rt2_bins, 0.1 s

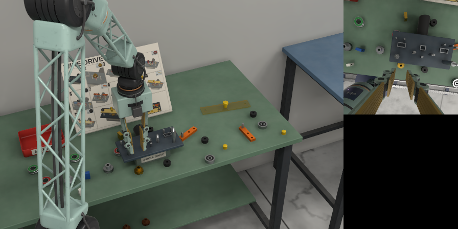R 399 -315 143, 0 0 -100, 0 -100 0, 34. Base. Camera -893 1 1298, 75 -26 -61, -36 -93 -4

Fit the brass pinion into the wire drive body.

0 128 128 125 128 128 128 206 128 128 128
